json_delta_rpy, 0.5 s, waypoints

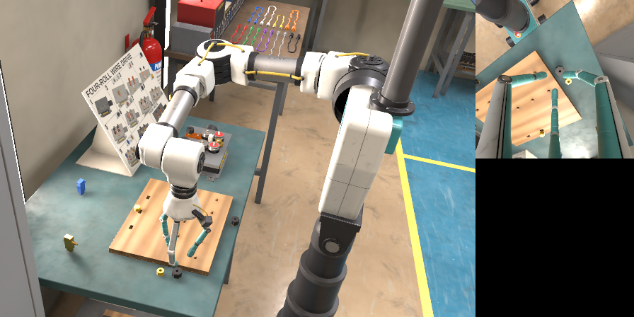R 351 130 61, -1 -1 -100, 84 55 -1, 39, tips 0 -26 199, 23 13 200, -22 13 199. Camera 85 879 918, 17 -80 -57, -95 -29 12

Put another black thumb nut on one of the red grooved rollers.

{"arm": {"position": {"x": -4.3, "y": 17.9, "z": -20.3}, "rotation": {"roll": 0.4, "pitch": -0.2, "yaw": 2.3}, "thumb": {"thumb_x": 0.0, "thumb_y": -0.1, "thumb_z": 0.0}, "index": {"index_x": 0.2, "index_y": 0.3, "index_z": -0.1}, "middle": {"middle_x": 0.6, "middle_y": -0.1, "middle_z": -0.1}}}
